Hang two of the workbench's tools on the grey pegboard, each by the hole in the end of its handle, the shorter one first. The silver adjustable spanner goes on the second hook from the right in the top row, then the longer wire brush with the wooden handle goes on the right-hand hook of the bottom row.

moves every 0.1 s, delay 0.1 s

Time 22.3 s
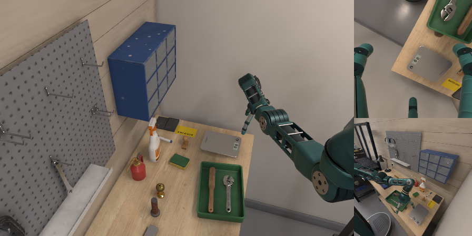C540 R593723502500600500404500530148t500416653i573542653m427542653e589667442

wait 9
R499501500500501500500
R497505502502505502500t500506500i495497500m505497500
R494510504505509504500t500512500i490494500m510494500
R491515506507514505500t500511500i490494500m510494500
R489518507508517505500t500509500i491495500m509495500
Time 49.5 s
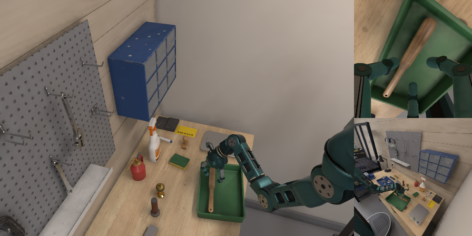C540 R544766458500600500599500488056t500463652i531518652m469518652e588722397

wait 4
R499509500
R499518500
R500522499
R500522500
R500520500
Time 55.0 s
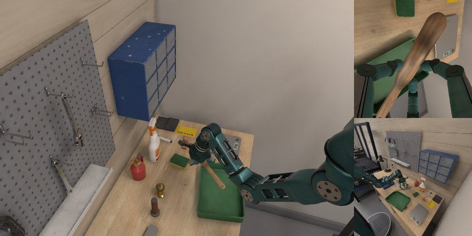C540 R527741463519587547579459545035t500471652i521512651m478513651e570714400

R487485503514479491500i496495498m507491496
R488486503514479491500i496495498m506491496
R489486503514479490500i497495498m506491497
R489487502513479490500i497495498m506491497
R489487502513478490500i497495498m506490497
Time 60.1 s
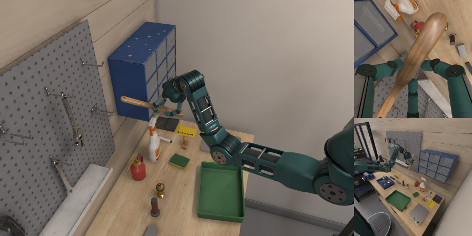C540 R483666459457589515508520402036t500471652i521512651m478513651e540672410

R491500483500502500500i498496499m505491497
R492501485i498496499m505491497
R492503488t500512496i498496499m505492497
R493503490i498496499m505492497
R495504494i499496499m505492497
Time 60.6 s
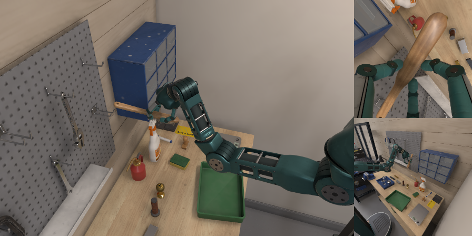C540 R478667451457589516506520402036t500471652i521512651m478513651e537673404

R497504497i499496499m505492497
R498504499i499496499m504492497
R499503500i499496499m504492497
R499503501i499496499m504492497
R498504501i499496499m504492498
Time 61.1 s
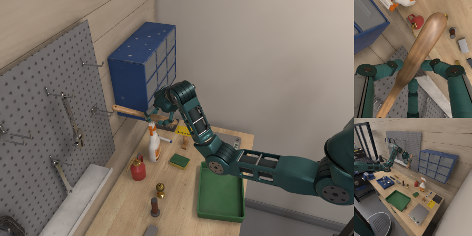C540 R477669450457589516506520402036t500471652i521512651m478513651e536675403

R498504500i498496499m505492497
R498504500i498496499m505491497
R498505501i498496499m505491497
R498506501i498496499m505492497
R499505500i499496499m505492497
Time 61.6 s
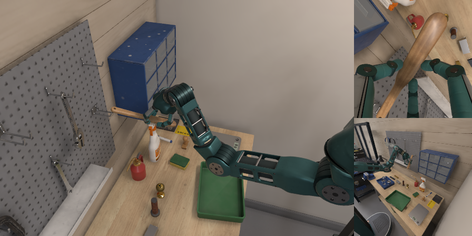C540 R475672450457589516506520402036t500471652i521512651m478513651e536676402

R498504500i499496499m505492497
R498503500i499496499m505492497
Ri499496499m505492498
Ri499496499m505492498
R501499500i499496499m505492497
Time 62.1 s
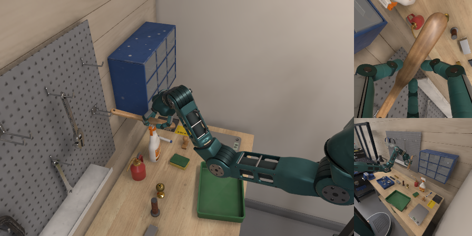C540 R475674450457589516506520402036t500471652i521512651m478513652e537677402

Ri499496499m505492497
Rt500511496i499496499m504492497
R500501500501501501500i499496499m504493497
R498506498501502505500i499497499m504493497
R495512495501504509500i499496499m504493497
R492517495501504512500t500512496i498496499m504492498
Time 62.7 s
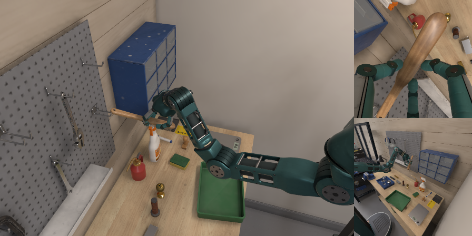C540 R474675450454587517504521402036t500471652i521512651m478513651e537679401

R490519496502504514500t500513495i498495498m505492497
R489519497502504515500i497495498m505491497
R488519498502503516500i498495499m505491497
R487518499502503516500i498495499m506491497
R486517499502503516500i497495499m506491497
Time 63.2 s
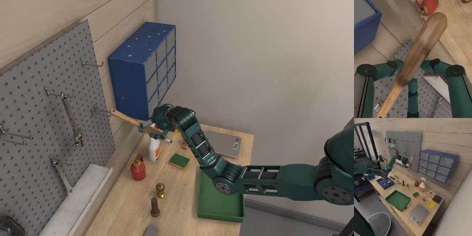C540 R468685448435572523491523403036t500471652i521512651m478513651e544695395

R485516499502503516500i497495499m506491497
R484515499502502515500i498495499m505491497
R483514500502502515500i498496499m505491497
R482513500501502516500t500512496i499496499m505492497
R481512500501502516500i499496499m504492497
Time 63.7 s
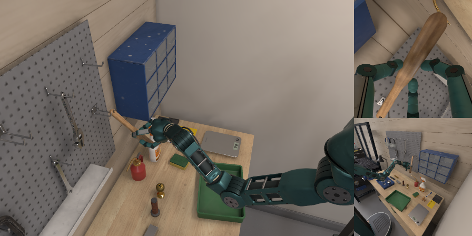C540 R459693448418550529480522404036t500471652i521512652m478513652e550706390

R480511501501502516500i499496499m504492497
R480509501501502516500t500511496i499496499m504493498
R479508500501501516500i499496499m504493498
R479507500501501517500i499496499m504493498
R479506499500501516500i499496499m504492497
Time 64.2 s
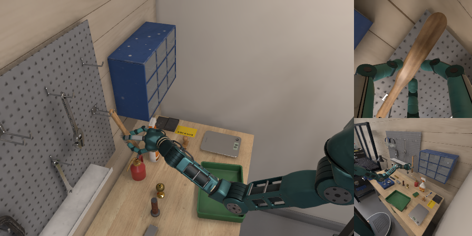C540 R448698449408524532472516405036t500471652i521512652m478513652e552708386

R480504494496501514500i499496499m504493497
R482502490492501511500i499496499m504493497
R485501491492501507500i499496499m504492498
R488499494493501504500t500512496i498496499m505492498
R491499497i498496498m505492497
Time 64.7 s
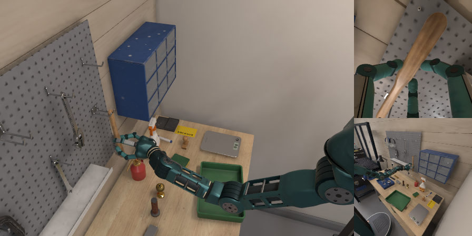C540 R437700446406506532468501405036t500471652i521512652m478513651e547704385

R493499501i498496499m505492497
R496501502i499496499m504492497
R499501501i499496499m504492497
Ri499496499m504492497
Ri499496499m504492498
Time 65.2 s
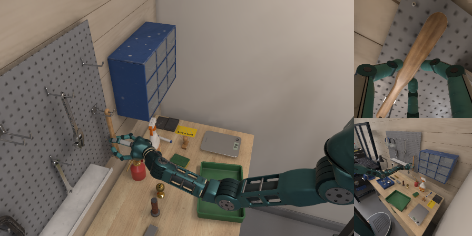C540 R434700445406505533467498406036t500471652i521512651m478513651e544701385

Ri498496499m505492497
R500500500i498495499m505492497
Ri498496499m505492497
Rt500509497i499497499m504494498
Rt500503499i500499500m501498500
Rt500499500i501500500m499500500
Rt500499500i501501500m499501500
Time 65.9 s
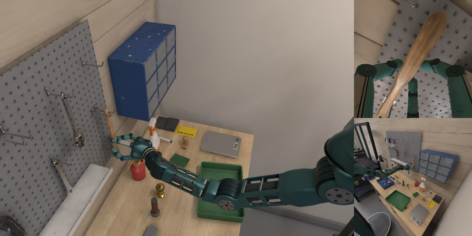C540 R434700445406506533467498406037t500470653i521512651m478513652e544701385

Rt500499500i502501500m498501500
Rt500498500i503502500m497501500
Rt500495499i507504500m494504500
Rt500492499i509505500m491505500
Rt500495500i508505501
Rm495503501
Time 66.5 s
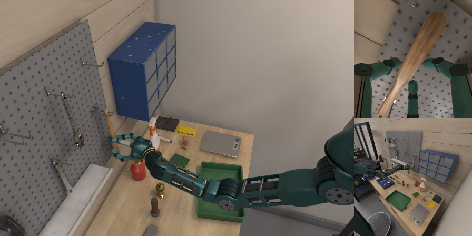C540 R434700445406505533467498406051t500464652i528516651m472516652e544701385

hold
hold
R509500497
R518500494
R527500492
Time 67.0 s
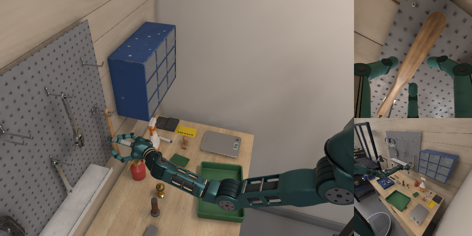C540 R435700445406506532467498406060t500461653i533519652m467519653e545702385

R532499490
R537499488
R539500488
R536500489
R531500490
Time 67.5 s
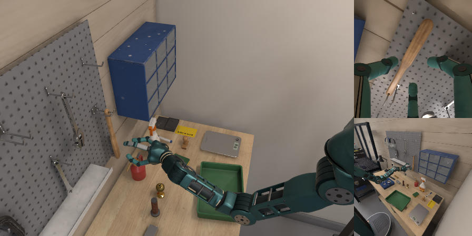C540 R453700439406506533467498406060t500461653i533519652m466519653e560716380

R524500492
R518500494
R510500497
hold
hold
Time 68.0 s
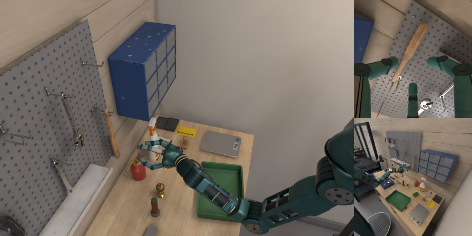C540 R465700436406506533467498406060t500461653i533519652m466519653e569723376

hold
hold
hold
hold
hold
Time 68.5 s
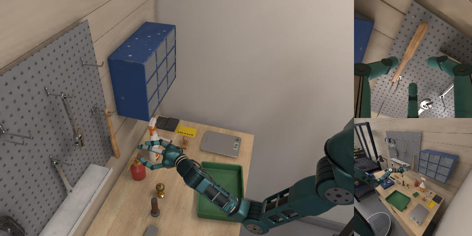C540 R465700436406505533467498406060t500461653i533519652m466519653e569723376

hold
hold
hold
hold
hold
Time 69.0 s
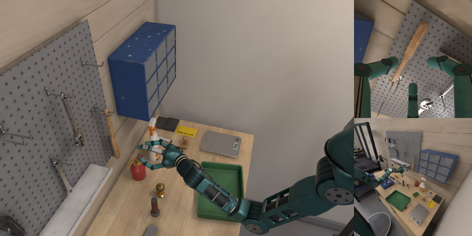C540 R465700436406505533467498406060t500461653i533519652m466519653e569723376

done
